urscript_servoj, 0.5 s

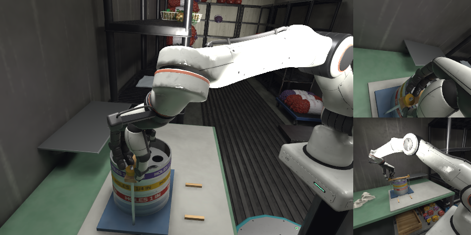R joints -18 47 52 -66 92 59, 806 100 230, 0 -1 -100, 47 -88 1, 36, tips 20 38 176, 34 95 178, 9 96 177, -14 57 92, -31 56 83. Torso joints 556. Base. Camera 817 531 571, -23 -87 -43, -97 23 6
servoj([-0.3057, 0.8122, 0.9019, -1.1441, 1.6138, 1.0298])
rq_move(187)
set_thumb([0.020, 0.038, 0.176])
set_index([0.034, 0.095, 0.178])
set_middle([0.009, 0.096, 0.177])
set_ring([-0.014, 0.057, 0.092])
set_little([-0.031, 0.056, 0.083])
set_torso([0.556])
set_base([0.000, 0.000, 0.0000])

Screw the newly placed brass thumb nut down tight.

servoj([-0.2136, 0.5610, 1.3072, -0.7670, 0.9146, 0.6611])
set_thumb([0.021, 0.038, 0.177])
set_index([0.034, 0.096, 0.178])
set_ring([-0.014, 0.057, 0.094])
set_little([-0.030, 0.056, 0.084])
set_base([0.000, 0.000, -0.0003])
